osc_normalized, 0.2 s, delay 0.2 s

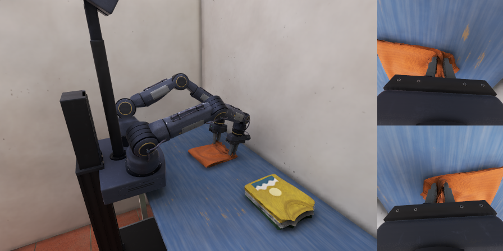R 593 -64 33, -21 3 -98, -97 -9 21, 17. L 578 98 32, -20 -7 -98, 97 9 -21, 17. Base. Camera -65 -992 731, 35 84 -42, 92 -40 -4

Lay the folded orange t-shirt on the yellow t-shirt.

[0.081, 0.002, 0.001, 0.000, 0.000, 0.000, 0.69, 0.080, 0.009, 0.005, 0.000, 0.000, 0.000, 0.69, 0.000, 0.000, 0.000]
